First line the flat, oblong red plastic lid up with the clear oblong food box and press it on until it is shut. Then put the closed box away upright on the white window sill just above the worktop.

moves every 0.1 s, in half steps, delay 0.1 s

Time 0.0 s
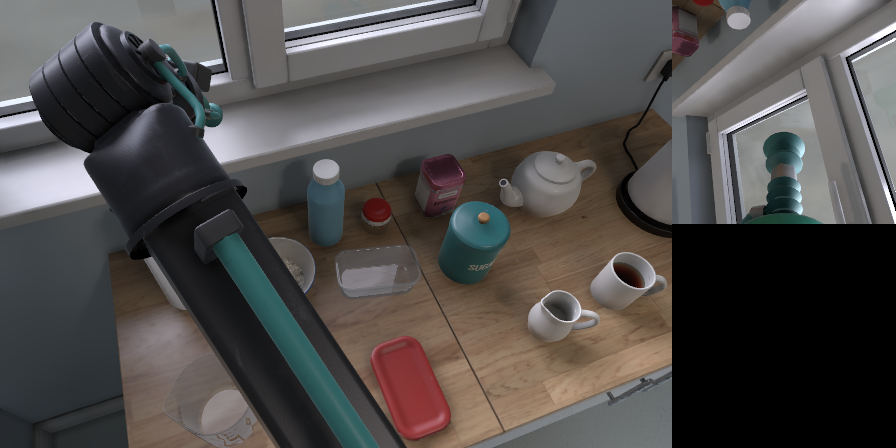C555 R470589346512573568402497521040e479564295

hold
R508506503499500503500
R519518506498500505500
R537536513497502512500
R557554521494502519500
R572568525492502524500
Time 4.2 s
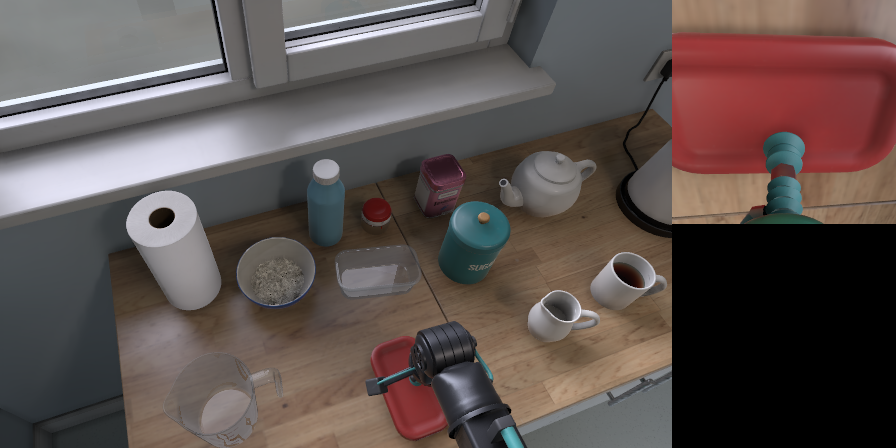C555 R540710315497600509443491582000e549659287

R501516497
hold
R500504500
hold
R500500500
R500488500
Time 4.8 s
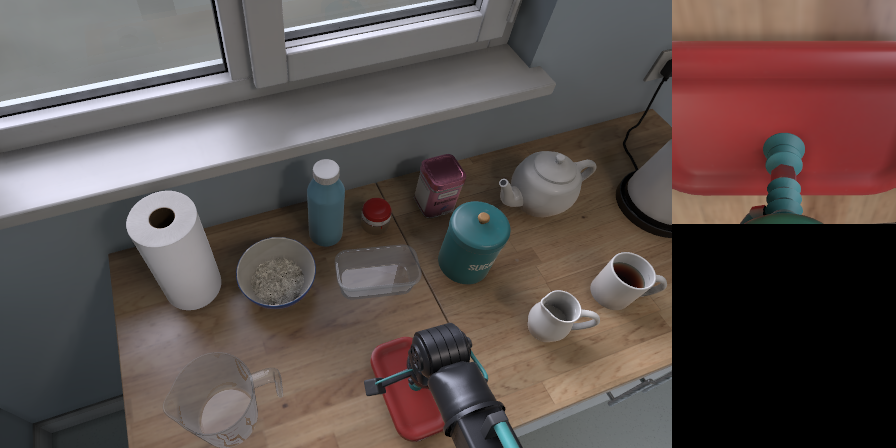C555 R541714314498600506445494583000e549662288

R499472503500502500500
R497458512499512503500
R494452525497524504500
R492454535496534506500
R492460535496536506500
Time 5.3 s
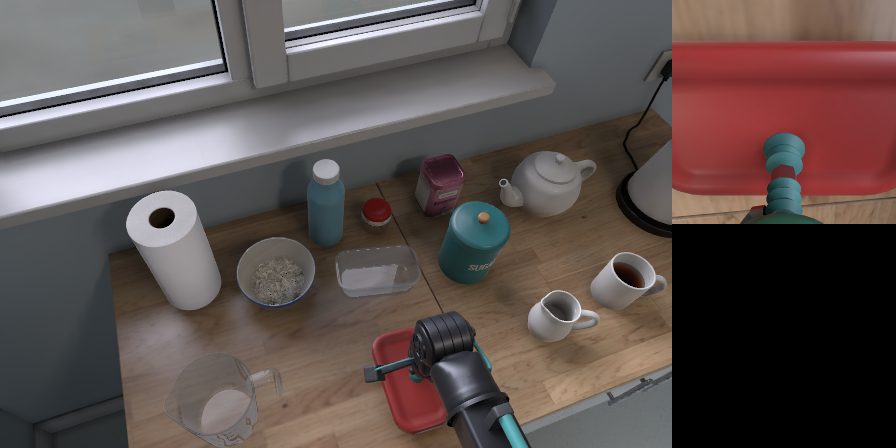C555 R540705318497600505455494589000e548654292

R492460537496538506500
R492460537495538507500
R492460537495538507500
R492460537495538507500
R492462537496538506500
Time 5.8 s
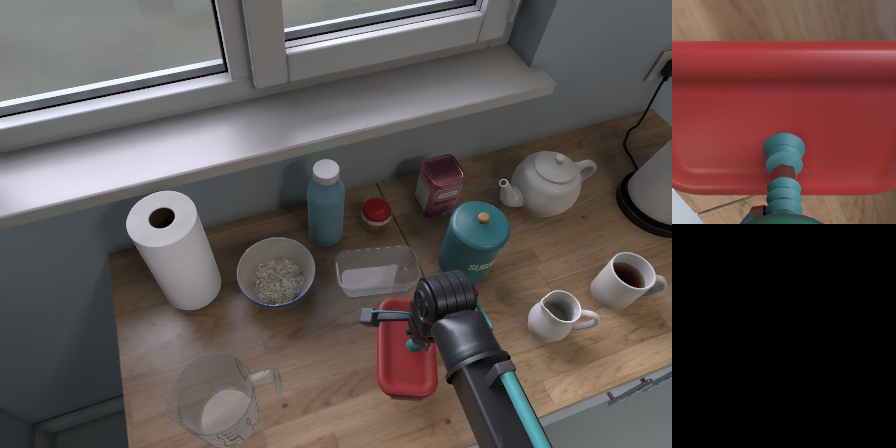C555 R538696326492600503484496599000e548647301

R492468537495538507500
R492474537495538507500
R492478539494538505500
R492488537494538505500
R492492537494538505500
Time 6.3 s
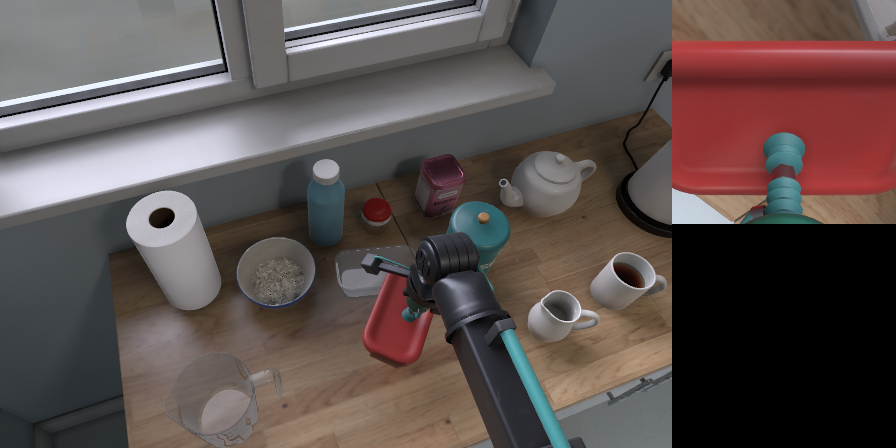C555 R536688336488599502518501598000e548640311

R492496537492538506500
R491498536492536506500
R491500536492536506500
R492500537493536503500
R492500537491538504500
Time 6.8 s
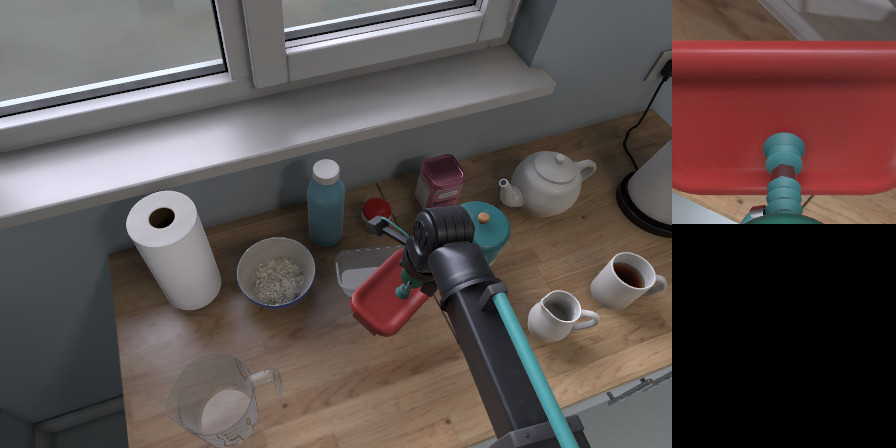C555 R533687346483599500549509586000e547640321

R492500537491538504500
R492500537491538504500
R493502537491536504500
R493504537489538505500
R492504537489538505500
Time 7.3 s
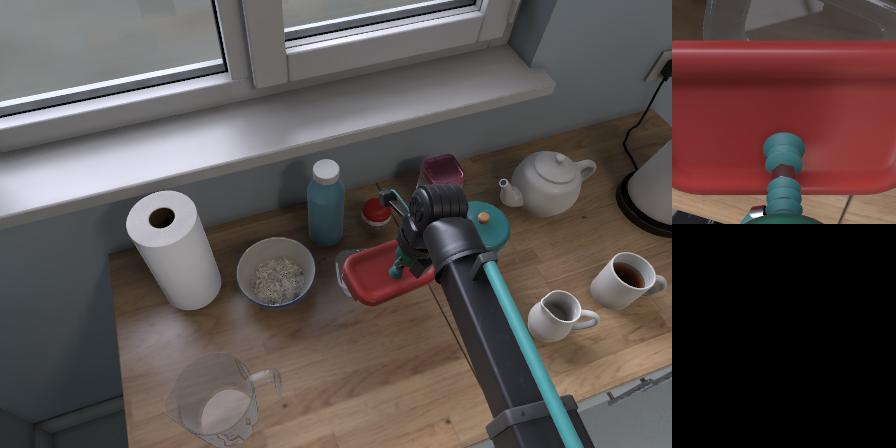C555 R531687355479598498575517564000e547640332

R491506536491534504500
R492508530493530503500
R495506522493522503500
R496504515495516503500
hold
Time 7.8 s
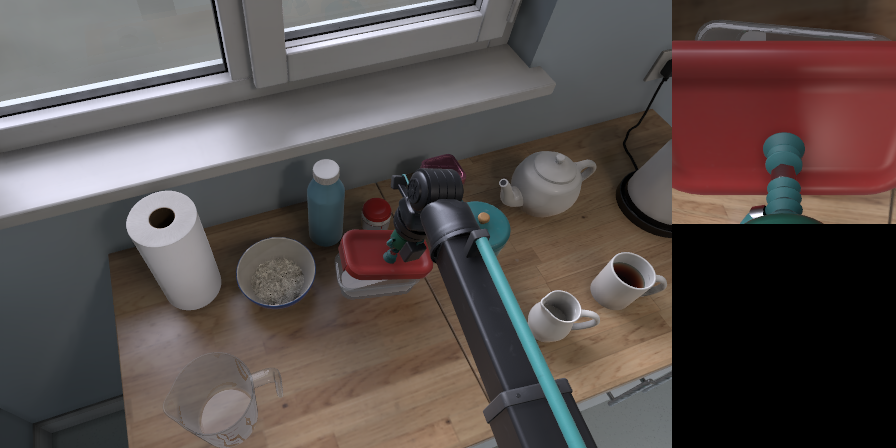C555 R529689364475597497589525539000e547642341

hold
hold
R502512499
R501524497502500499500
R499530498
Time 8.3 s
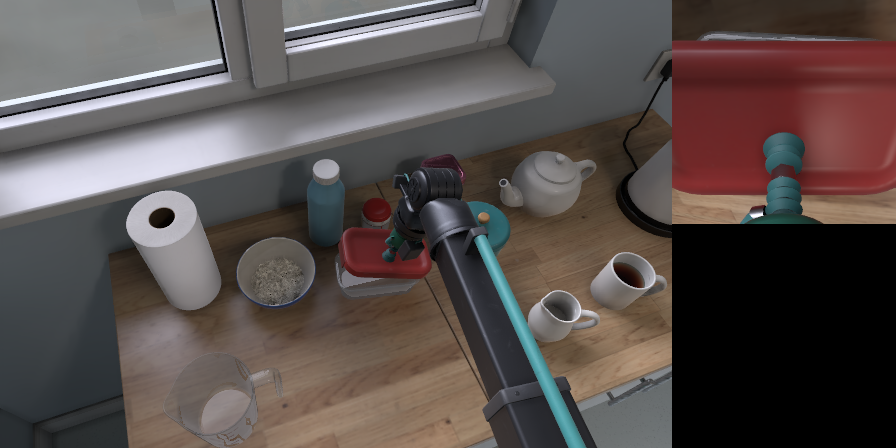C555 R529691364474597497590525536000e547643342

R497524499
R496516500
R493506499
R490502498
R490502498499500498500
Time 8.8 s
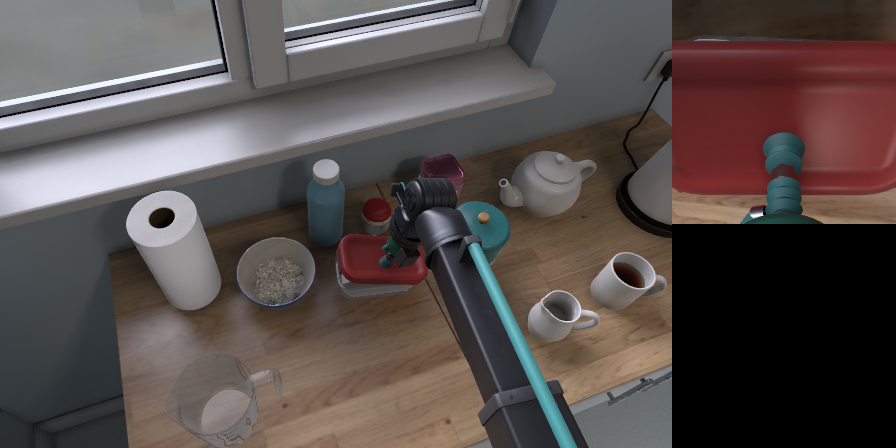C555 R528695364474597497590525536000e546648341

R493508499500500491500
R493512499502500486500
R493516499502500481500
R491516500503500479500
R491514500503500479500
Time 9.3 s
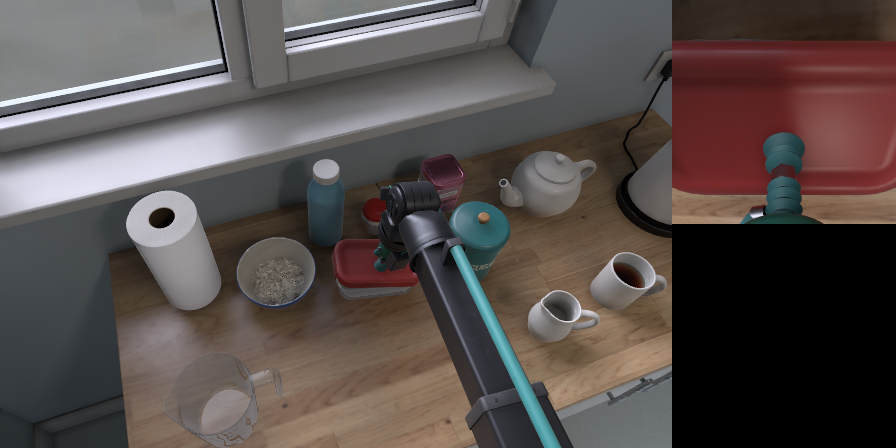C555 R526698364485599498592515536000e541649341

R493510499503500483500
R495510498502500486500
R495510498501500488500
R497512499500500491500
R500514500500500496500
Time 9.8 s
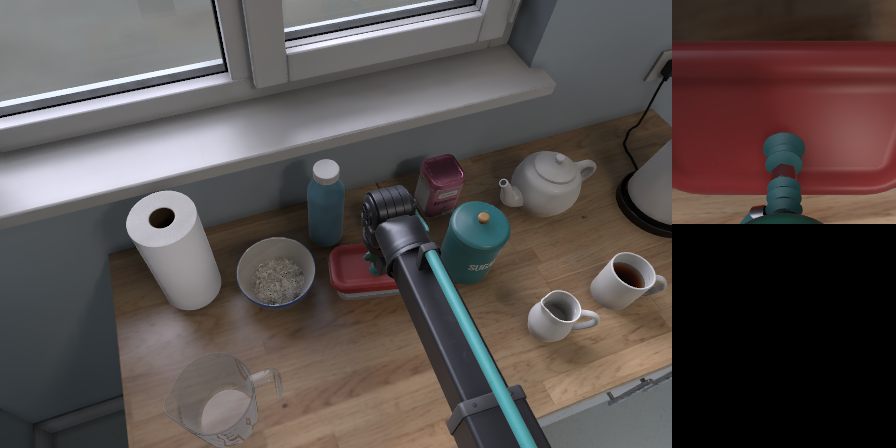C555 R524701364499600500593501536000e532651340

R500516500
R500518500
R500518500
hold
R500508500
R500500500
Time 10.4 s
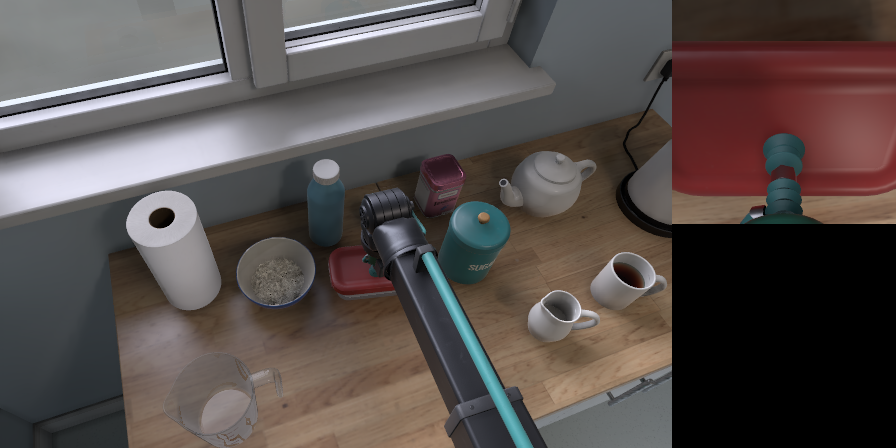C555 R524703364500600500593500536000e531653340

R500492500
R500482500
R500472500
R500470500
R500480500
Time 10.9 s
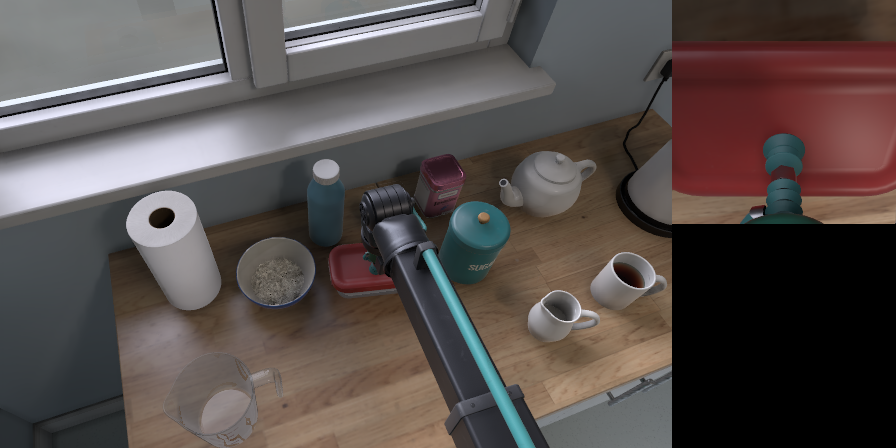C555 R524700364500600500593500536000e531650340

hold
hold
hold
R500482500
R500462500
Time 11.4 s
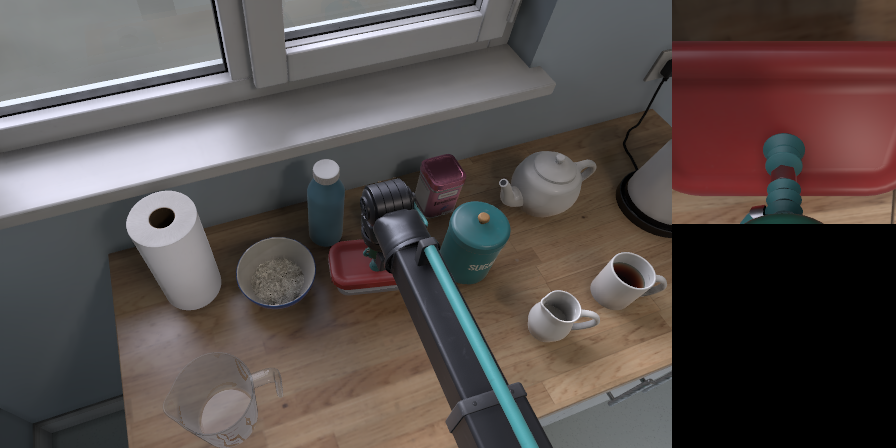C555 R524697364500600500593500536000e531648340

R501434502502498499500
R502412504
R502394504500498500500
R503388505
R502388508500498500500
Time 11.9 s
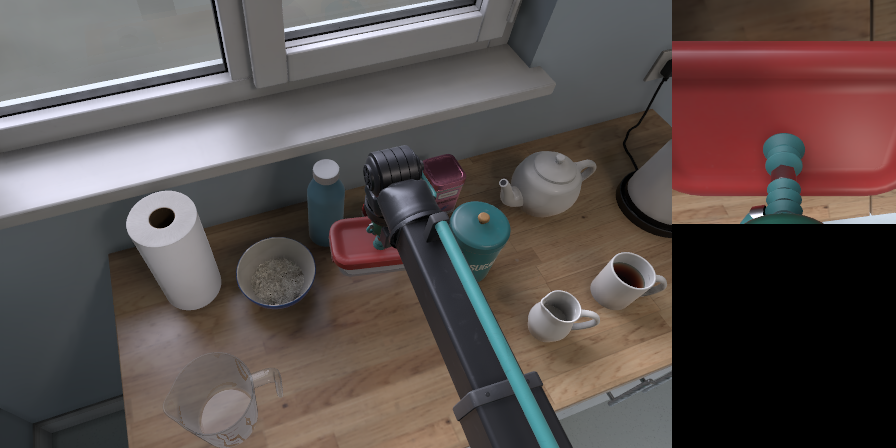C555 R524676364500600500593500537000e531632340

R502388513
R499390521500498500500
R496396533500496500500
R490404552
R487414569500498500500
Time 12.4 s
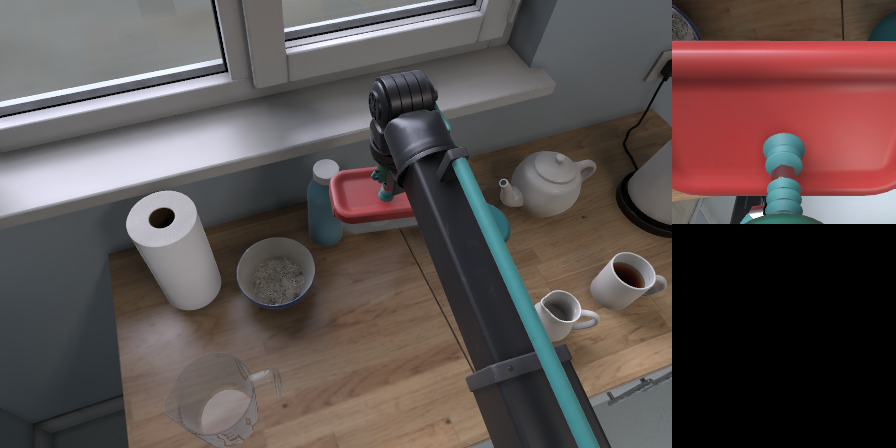C555 R523646372500600501592500539000e530602348

R481438589500498500500
R477460600
R475476608500496500500
R474486606500494500500
R473494604503492501500
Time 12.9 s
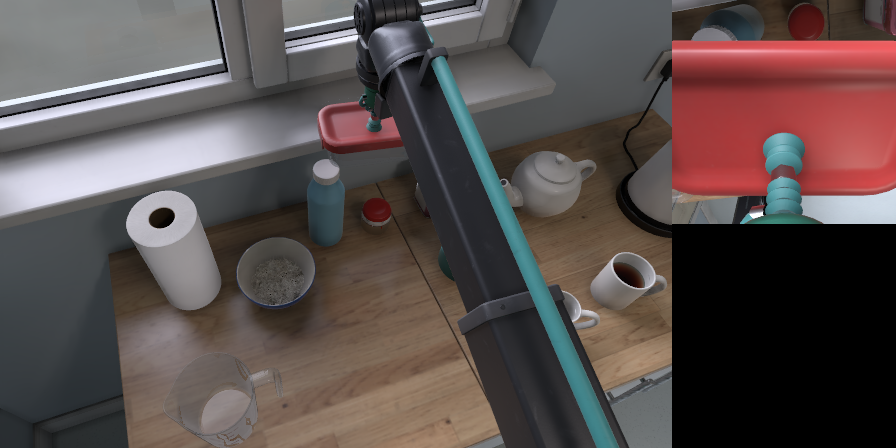C555 R518636395500600500591500542000e526593368

R471500601503488501500
R470504594503484501500
R470512586503482501500
R476526565503486501500
R484536541500490500500
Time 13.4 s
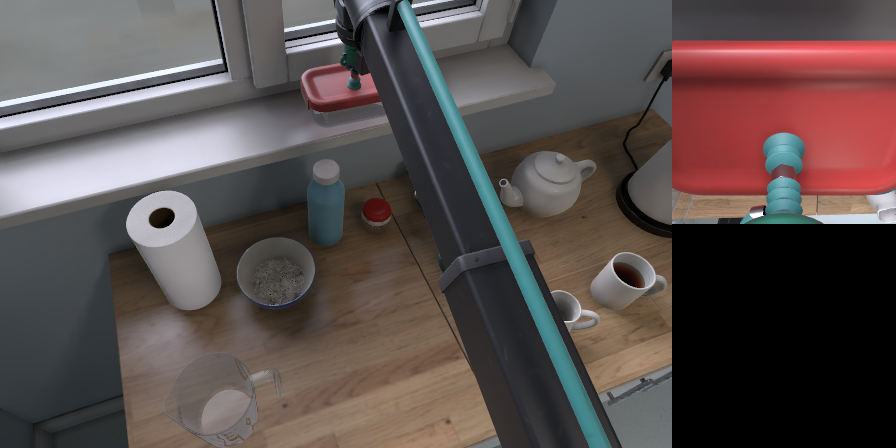C555 R511637419500600502585499553000e519593393

R494534519497494499500
R497524508
R500510500
hold
hold
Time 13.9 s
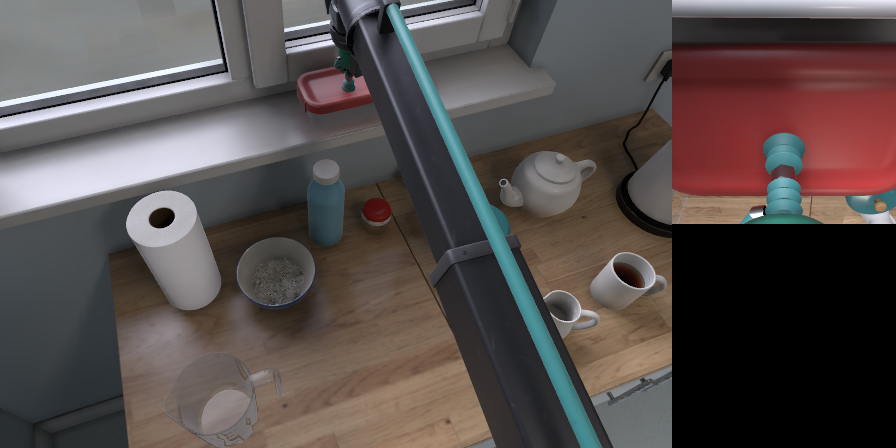C555 R510642423500600501583500555000e517599399

R500510500500500500530
hold
hold
hold
hold
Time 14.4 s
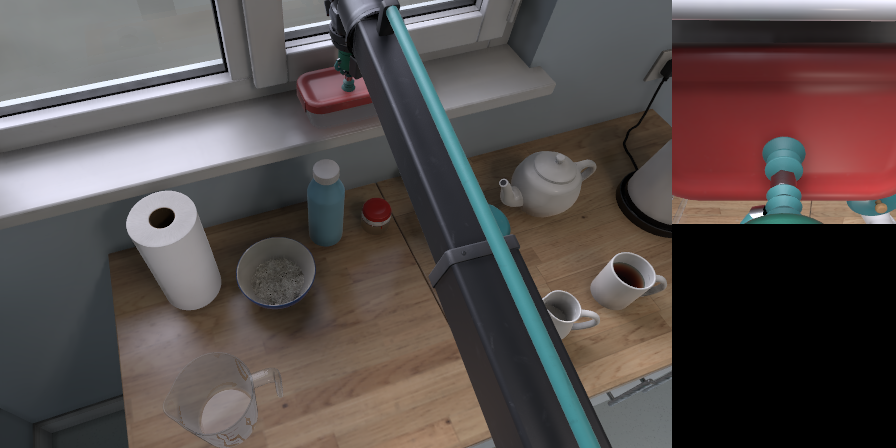C555 R510643423500600501583500555040e517599399

hold
R500494500
R500482500503500501500
R505470491511500504500
R508462476521500506500
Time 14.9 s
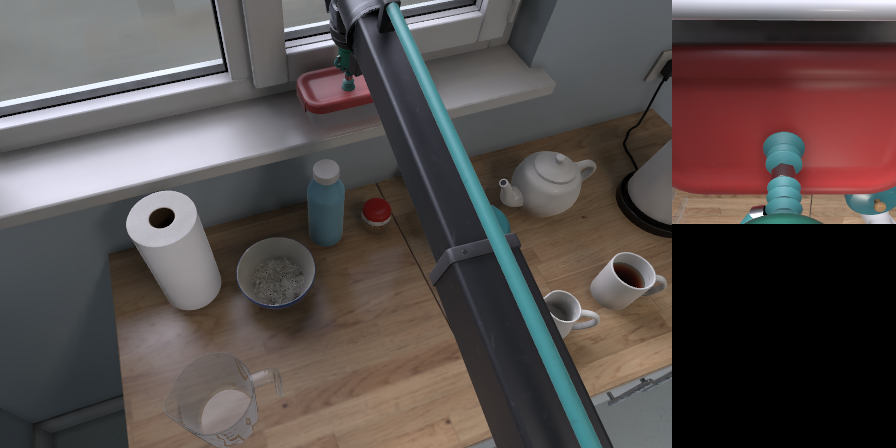C555 R509641423499600502583499555040e517598399

R515460457529500508500
R520468446531500509500
R524472439534500510500
R524472435536500509500
R521472434537500511500
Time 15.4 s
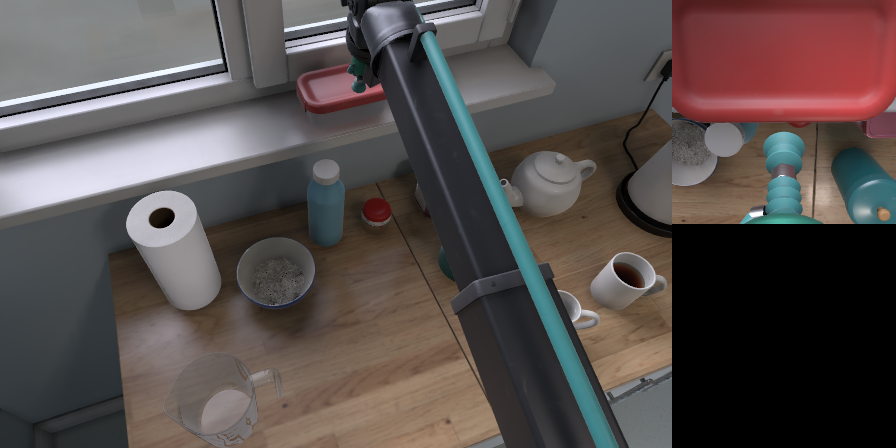C555 R514633411492596528584491554040e524592377

R522474436536500509500
R522476440534500510500
R520476446531500509500
R516480455526500507500
R511486468518500505500
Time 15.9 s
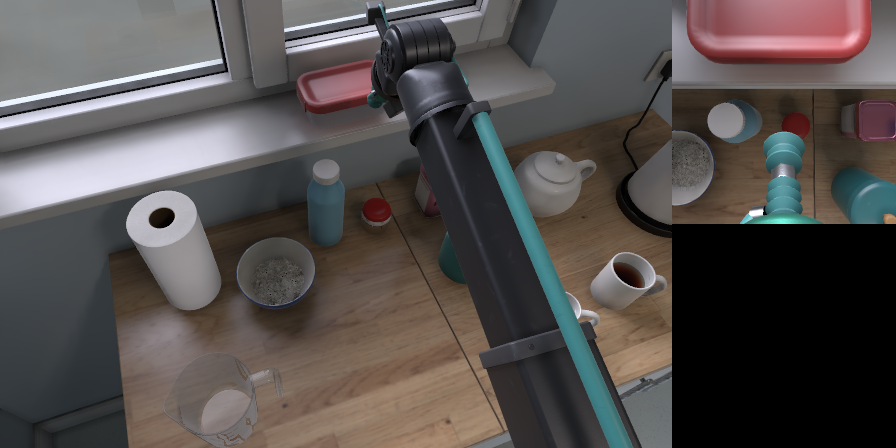C555 R519626395484582555585483550040e533592348

R507494483510500502500
hold
hold
hold
hold
